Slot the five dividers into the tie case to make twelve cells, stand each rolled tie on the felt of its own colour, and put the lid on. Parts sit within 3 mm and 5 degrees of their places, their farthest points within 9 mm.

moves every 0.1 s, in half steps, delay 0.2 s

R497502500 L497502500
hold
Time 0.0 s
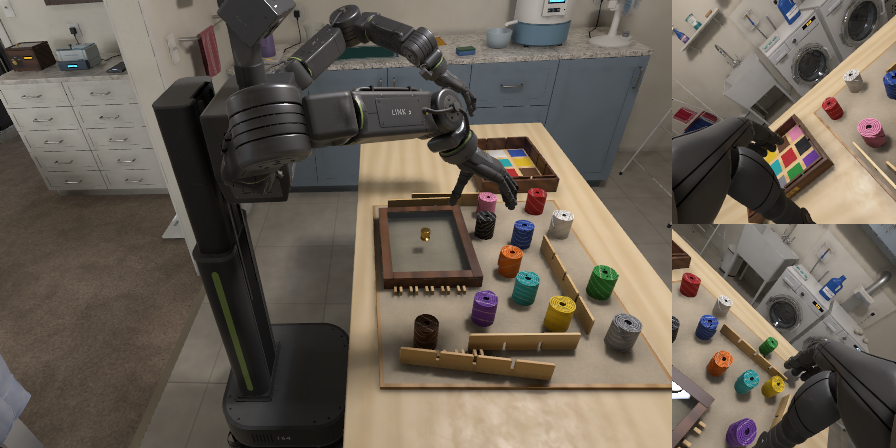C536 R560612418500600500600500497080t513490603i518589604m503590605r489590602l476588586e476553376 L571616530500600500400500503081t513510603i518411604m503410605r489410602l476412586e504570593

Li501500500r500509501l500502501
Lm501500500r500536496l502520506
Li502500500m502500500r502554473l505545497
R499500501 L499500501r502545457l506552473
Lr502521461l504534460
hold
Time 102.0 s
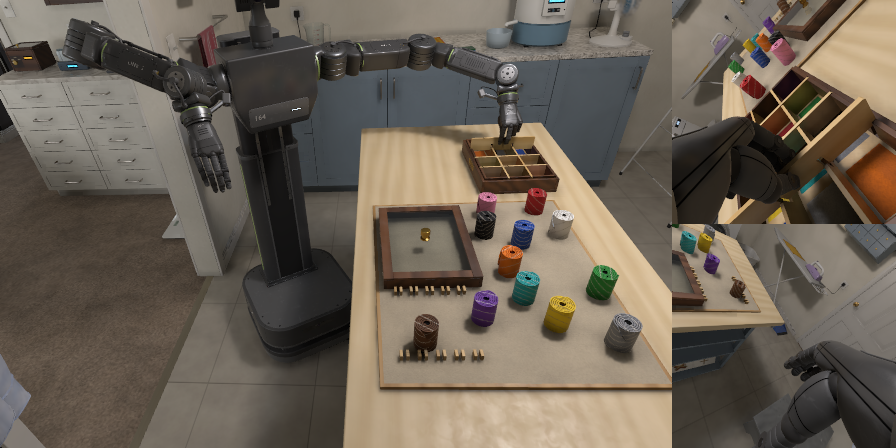C536 R429612456500600500543500410080t513490603i518589604m503590605r489590602l476588586e353553511 L626662577503600504505496600000t514467604i523456605m506456605r491464547l481465542e563601627

hold
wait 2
L501502504499500499500
L503502503497500497500t504471485i493515493m498514492
L503506503497500494500
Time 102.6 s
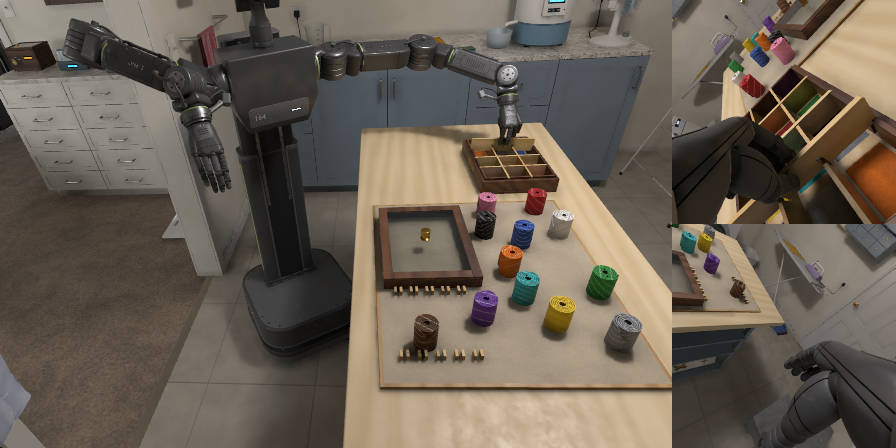C536 R429612456500600500543500410080t513490603i518589604m503590605r489590602l476588586e353553511 L626662577503600504505496600000t514467604i524456605m506456605r491464547l481465542e563601627

L503510503
L500512503499500493500
L500512503
L501510501500500494500
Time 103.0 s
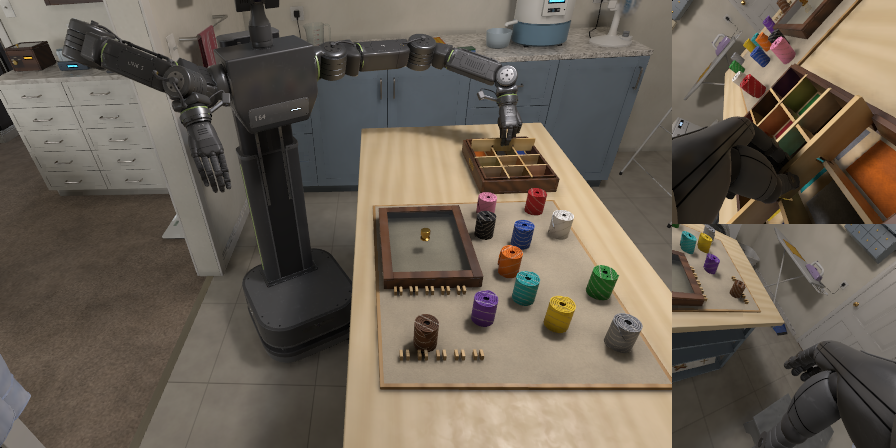C536 R429612456500600500543500410080t513490603i518589604m503590605r489590602l476588586e353553511 L627663577505600502505497600000t513467604i517455605m505455605r491464547l481465542e563601627

hold
hold
hold
hold
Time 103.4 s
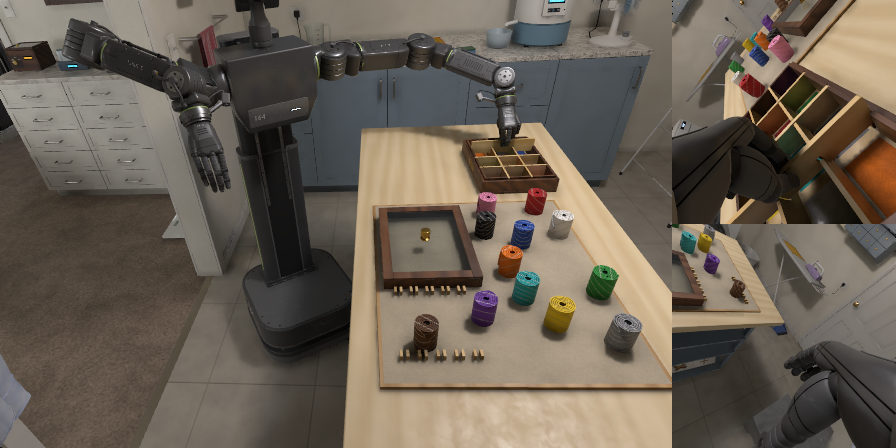C536 R429612456500600500543500410080t513490603i518589604m503590605r489590602l476588586e353553511 L627663577508600502505497600000t514467604i516455605m505455605r491464547l481465542e563601628

L500504503
L498504504497500500500t502472485i500515493m499515491
L498506504
hold
L500510503
L500512503
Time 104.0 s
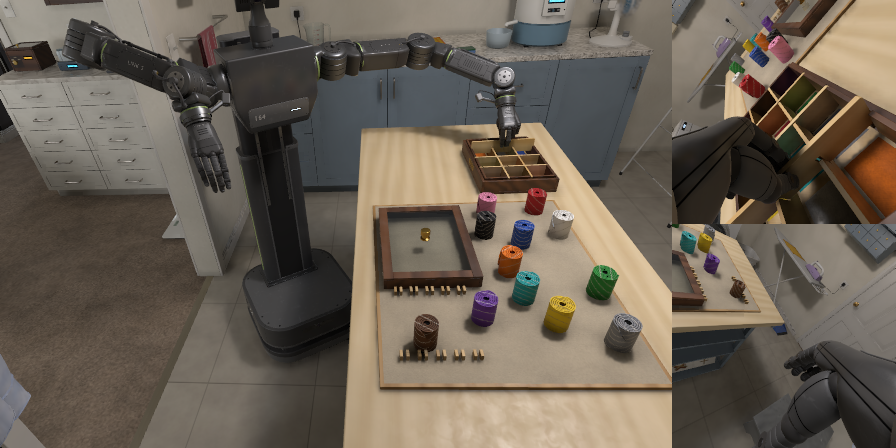C536 R429612456500600500543500410080t513490603i518589604m503590605r489590602l476588586e353553511 L626664577508600501505498600000t513467604i517455605m504455605r491464547l481465542e562600629

L500514503
L500516503
L501518501
L501520501
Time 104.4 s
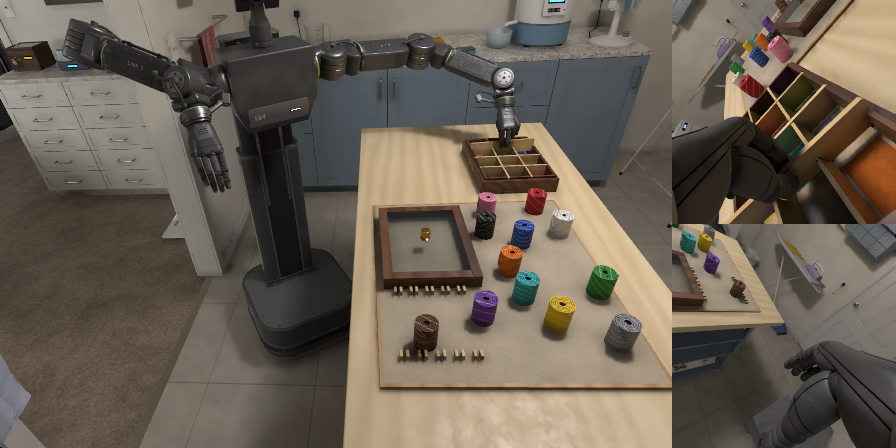C536 R429612456500600500543500410080t513490603i518589604m503590605r489590602l476588586e353553511 L626665577508600501505499600000t513467604i517455605m504455605r491464547l481465542e563601629

L501520501
L501520501
L501522501
L501522501t502472486m500515491
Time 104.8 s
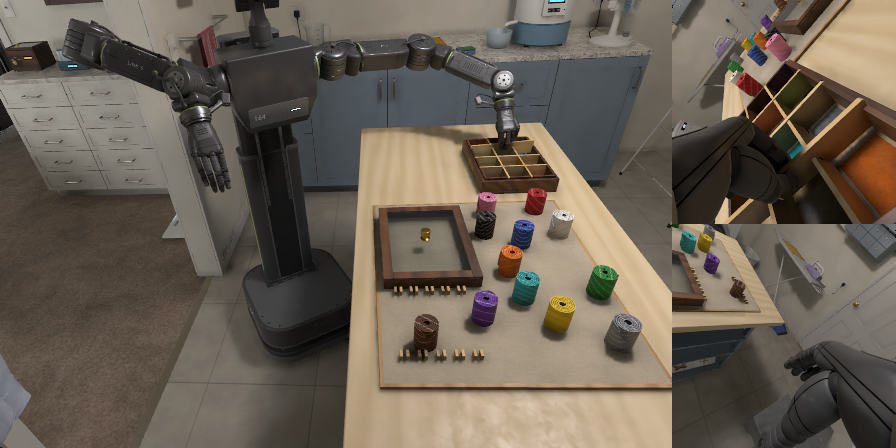C536 R429612456500600500543500410080t513490603i518589604m503590605r489590602l476588586e353553511 L626667577508600501505499600000t513467604i517455605m504455605r491464547l481465542e563601628

L501522501
L501520501
L500520503
L500520503
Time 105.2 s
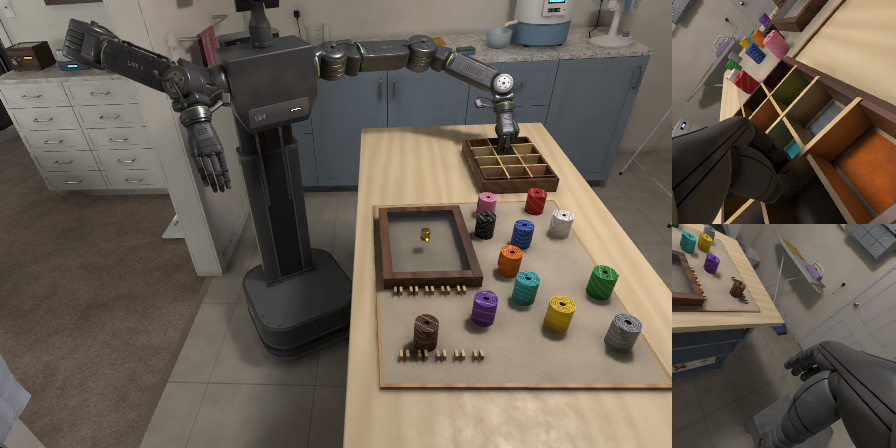C536 R429612456500600500543500410080t513490603i518589604m503590605r489590602l476588586e353553511 L626669577508600501505499600000t513467604i517455605m505455605r491464547l481465542e563602627

L499502501
hold
L501500501
Lt501472485
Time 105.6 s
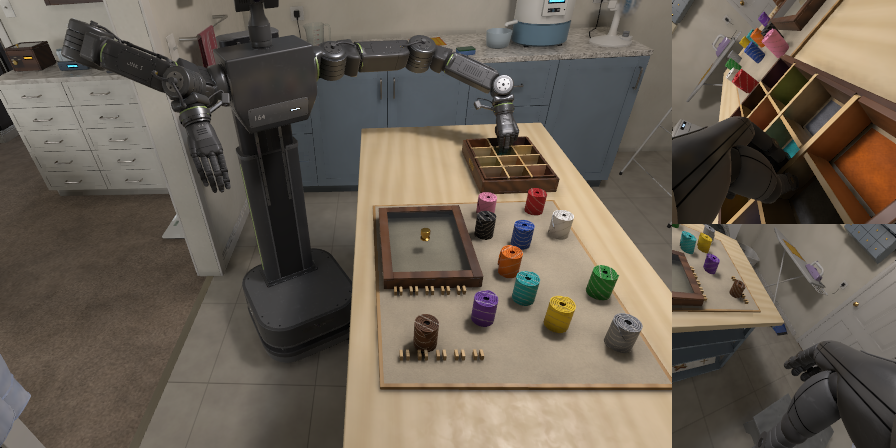C536 R429612456500600500543500410080t513490603i518589604m503590605r489590602l476588586e353553511 L626670577508600501505499600000t512467604i517455605m505455605r491464547l481465542e563602627

hold
hold
Lt500478490i500512495m499511494
L500500503t500492497i500504498m500504498
Lt500501500i499500500m501500500
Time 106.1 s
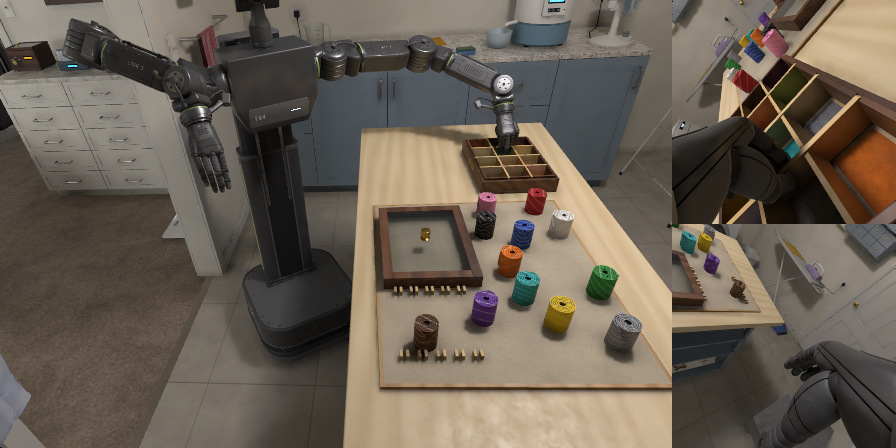C536 R429612456500600500543500410080t513490603i518589604m503590605r489590602l476588586e353553511 L626670577508600501505498600000t512467604i517455605m505455605r491464547l481465542e563602627

L500498503t500501500i499499500m503499500
L499484501t500502500i499498500m500498500
L496466498t500502500i499498500m500498500
L492436486t500505500i499495500m501495500r500501501l500500501
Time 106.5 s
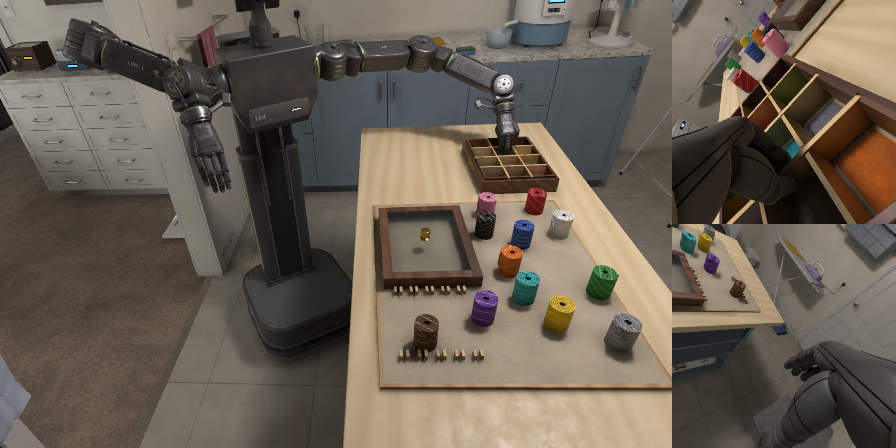C536 R429612456500600500543500410080t513490603i518589604m503590605r489590602l476588586e353553511 L626669577508600501505498600003t513469605i518453606m504454605r491464547l481465542e563602627

L484414468500498500500t500502500i501497500m501497500r500500502
L473408435499486501500t500506500i502493500m501493500r500502505l501501504
L458418405497476503500t500502500i502498500m500498500r500501503l501501503
L449442378497468503500t500507500i502493500m500493500l501501505
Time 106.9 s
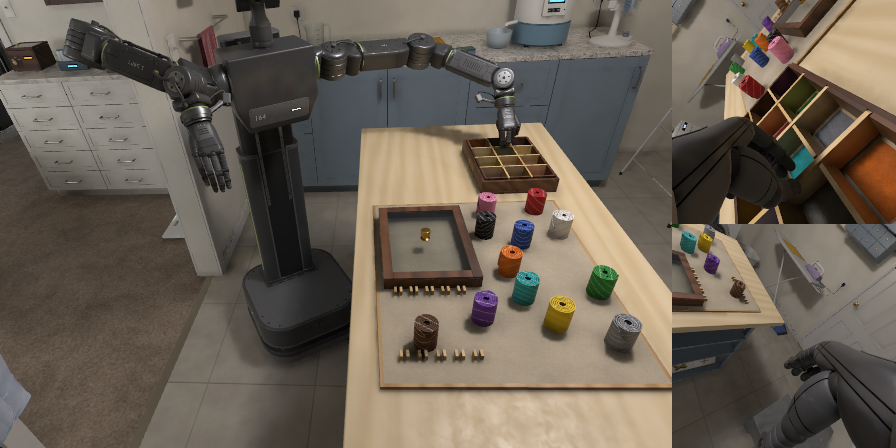C536 R429612456500600500543500410080t513490603i518589604m503590605r489590602l476588586e353553511 L625660575508600501505498600011t512473605i517449606m505449605r491464549l481465543e562599631

L441466363498466504500t500502500i501499500m500498500r500500502l500500503
L438482353497464503500t500506500i501493500m500493500
L436494349496464504500t500501500i500499500m500499500l500500501
L435498348496464504500t500507500i500493500m500494500r500500502
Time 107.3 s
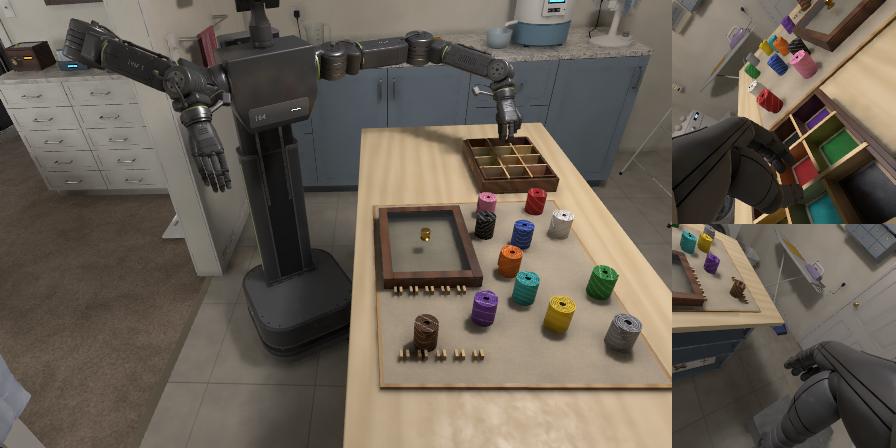C536 R429612456500600500543500410080t513490603i518589604m503590605r489590602l476588586e353553511 L618652557506600502489498599021t512478605i520444606m505444605r491466552l482466548e563599629

L435500348496466504500t500502500i500499500m500499500
L433498349496466504500t500507500i500494500m500494500l501500501
L433498349496466504500t500501500i500499500m500499500r500500501e514510400
L435500350497466503500t501506500i500494500m500494500e508508391
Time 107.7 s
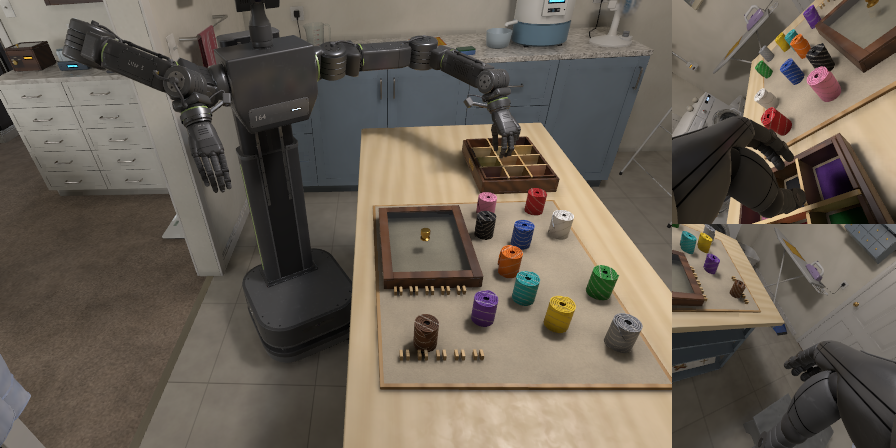C536 R429612456500600500543500410080t513490603i518589604m503590605r489590602l476588586e353553511 L609651534503600502471499596030t512482605i520439606m505439605r491466554l482467549e565601618

L436502352497470503500t501501500i500499500m500499500r500501501l500501501e503508380
L441508361497470503500t500506500i500494500m500493500e496508381
L447516375496470501500t500501500i500499500m500499500
L458526408499472501500t500507500i500494500m500494500
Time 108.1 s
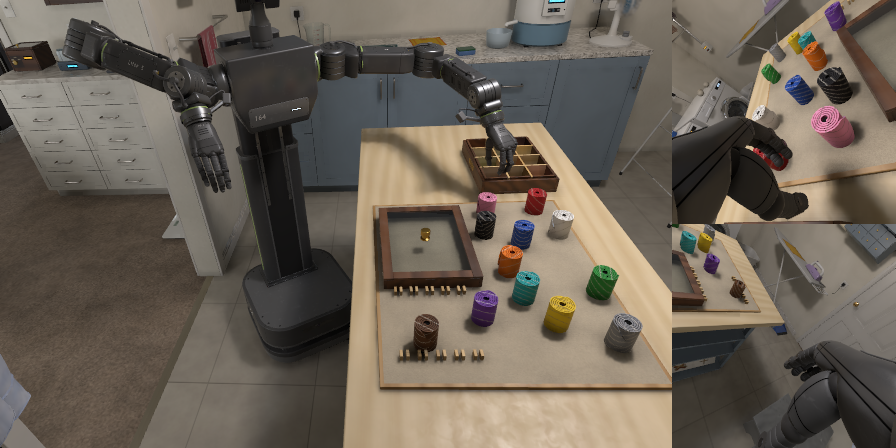C536 R429612456500600500543500410080t513490603i518589604m503590605r489590602l476588586e353553511 L599651511501600502456499590039t513486605i520435606m505435605r491466555l482467550e566603601

L471530439497474500500t500508500i500493500m500493500
L486524470t500507500
L492516488
hold
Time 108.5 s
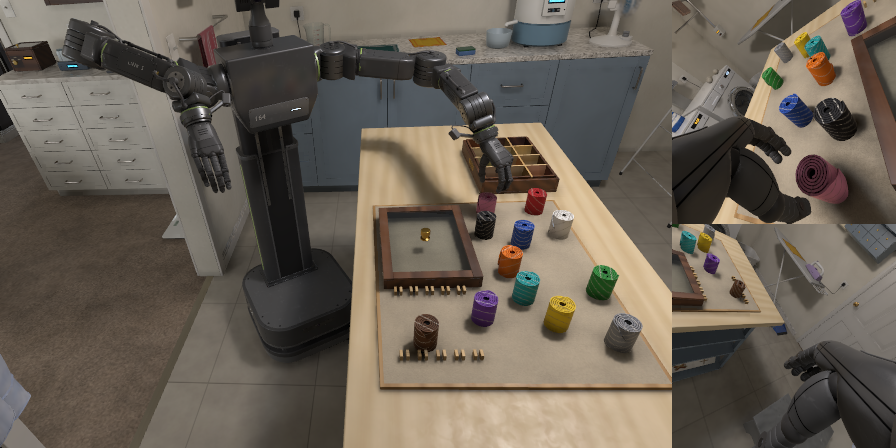C536 R429612456500600500543500410080t513490603i518589604m503590605r489590602l476588586e353553511 L593655497500600501443499582053t512494605i520428606m505428605r491467556l482467551e565605589

hold
hold
hold
L497512503
